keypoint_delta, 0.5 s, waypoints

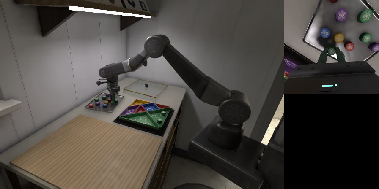R -171 517 974, 0 100 0, -44 1 90, 29. Base. Camera 548, 2 42 91, 100 -6 0

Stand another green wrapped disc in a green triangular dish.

R562436469498500505502500497 B500500500
